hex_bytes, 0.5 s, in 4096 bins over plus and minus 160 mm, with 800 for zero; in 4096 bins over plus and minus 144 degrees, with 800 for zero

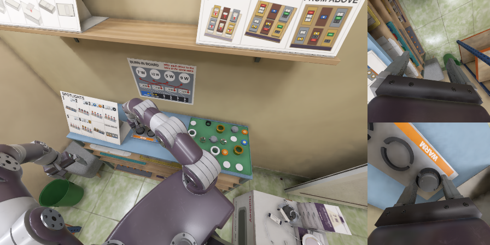R -318 774 525, 1 100 -1, -77 0 -64, 63. L -567 682 209, 0 100 0, -74 0 -67, 94. Base. Head -42 53. Camera 812, 0 80 60, 100 0 0

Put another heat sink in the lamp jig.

7FC7FC6CC800800800557800800800800800800000800800800800800
